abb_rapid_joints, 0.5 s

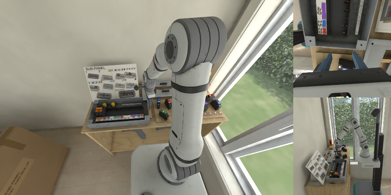R joints -12 17 124 0 39 92, 466 85 119, 0 0 -100, 99 17 0, 60. Torso joints 545. Base. Head -5 49. Camera 1 143 694, 65 -6 -76, -9 -100 0
MoveAbsJ [-11.7,17.1,124.0,0.3,39.1,91.9], vmax, fine, tool0;
g_MoveTo 59.6;
Set_torso [545.5];
Set_base [0.0,0.0,0.0];
Set_head [-4.9,49.0];

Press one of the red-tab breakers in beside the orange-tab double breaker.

MoveAbsJ [6.5,17.6,123.3,0.1,39.4,70.2], vmax, fine, tool0;
Set_base [0.1,0.0,0.0];
